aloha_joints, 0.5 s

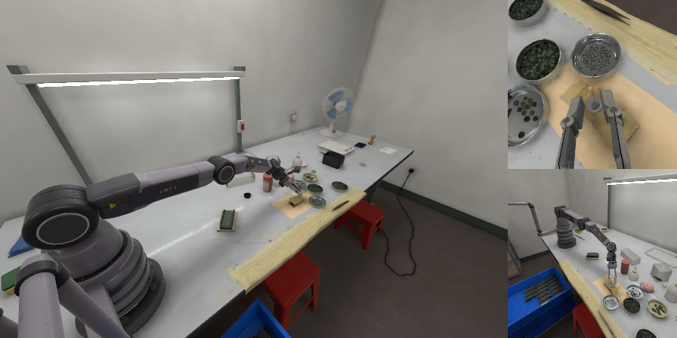R joints 6 92 24 -51 40 77, 711 -179 64, 45 -55 -70, -77 -64 1, 20. Camera 49 -442 591, 66 55 -51, 64 -77 0
[0.110, 1.608, 0.412, -0.886, 0.699, 1.342, 0.22]

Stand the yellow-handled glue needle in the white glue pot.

[0.076, 1.383, 0.823, -1.088, 0.621, 1.621, 0.49]
